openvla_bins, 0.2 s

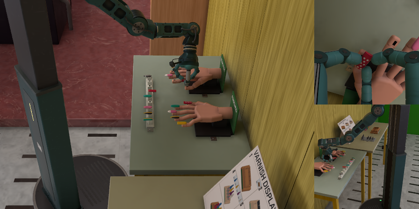R 133 -109 1841, -9 78 63, -1 -63 78, 18, tips 0 -18 136, 15 9 136, -14 8 135. Base. Camera 1151, 3 -78 -63

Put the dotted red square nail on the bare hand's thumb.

128 128 128 127 128 128 5 128 128 128 128 128 128 128 128 128 128 128 128
